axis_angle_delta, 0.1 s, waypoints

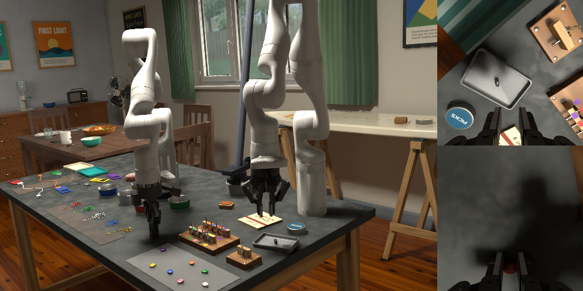R 443 -7 25, 0 0 -100, 47 88 0, 15. L 338 331 109, -6 -9 -99, 66 -75 2, 21. Camera 1246 913 511, -76 -61 -20, -61 79 -8

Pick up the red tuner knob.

right position: -0.2 0.3 2.8; rotation: 0.36 -0.37 0.86 6.1; gripper: 0.0
left position: 2.1 -3.3 1.0; rotation: -0.60 0.15 -0.79 11.6
